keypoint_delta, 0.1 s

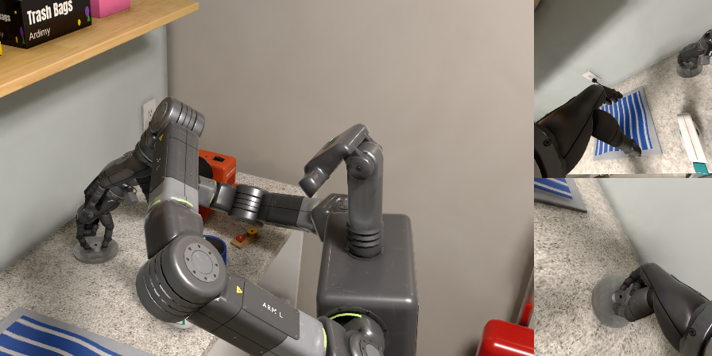R -377 928 1320, 0 100 0, -96 0 -29, 15, tips 15 25 125, 15 68 125, 6 44 74, -10 40 66, -22 39 60. L -226 632 1009, 0 100 0, 99 0 -15, 96, tips 15 12 123, 21 -106 124, 4 -106 125, -13 -107 122, -28 -104 102. Base. Camera 1831, 3 48 88, 100 -5 0

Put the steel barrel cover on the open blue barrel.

R500500500485500496515500505t500509498i501491498m500500498r500501498l501500498 L500500500 B500500500
